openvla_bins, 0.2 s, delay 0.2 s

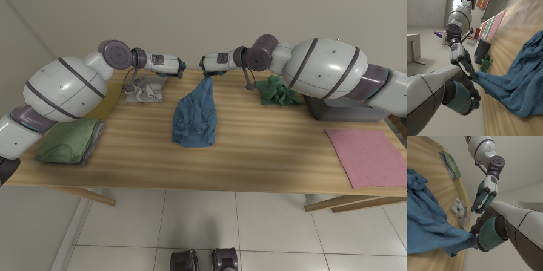R 22 -277 672, -21 -12 97, -97 -13 -22, 0, tips 22 46 154, 32 63 155, 5 60 154. L -115 -268 669, 20 -11 97, -97 12 21, 0, tips 20 -51 153, 31 -65 155, 6 -63 154. Base. Head -5 57. Camera 1384, 0 -54 -84

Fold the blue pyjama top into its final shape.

128 128 128 128 128 128 0 128 128 128 128 128 128 128 128 128 128 124 131 119 127 126 0 128 133 129 128 124 128 128 124 128 128 128 128 128 128
